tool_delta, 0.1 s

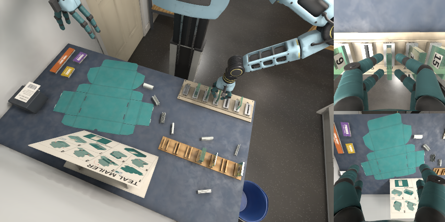R -324 420 550, 0 100 0, 94 0 -35, 112, tips 19 -66 131, 19 66 131, -19 66 131, -19 -66 131. L 297 740 459, 0 100 0, -93 0 36, 22, tips 19 19 131, 19 -19 130, -19 -19 131, -19 18 131. Base. Camera 830, 2 90 43, 100 -2 0

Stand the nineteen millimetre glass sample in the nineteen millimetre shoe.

R500500500i500500500m500500500r500500500 L515500479500500500512t500506500i500494501m500494500r500507500 B500500500
